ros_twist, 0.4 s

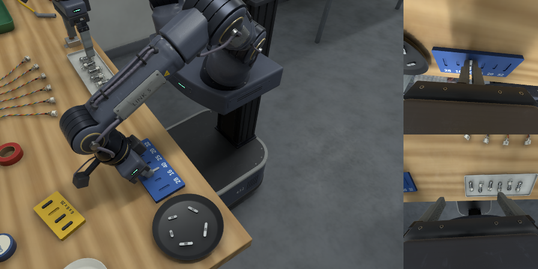R 445 4 991, 0 0 -100, 0 -100 0, 110. L 471 349 825, -43 0 -90, 0 -100 0, 5. Camera 632 780 1431, -41 -54 -74, -80 60 0

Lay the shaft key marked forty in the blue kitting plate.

right_twist: {linear: {x: 0.000, y: 0.000, z: 0.000}, angular: {x: 0.00, y: 0.00, z: 0.00}}
right_gripper: {position: 0.110}
left_twist: {linear: {x: 0.001, y: 0.000, z: 0.000}, angular: {x: -0.01, y: 0.01, z: 0.00}}
left_gripper: {position: 0.015}
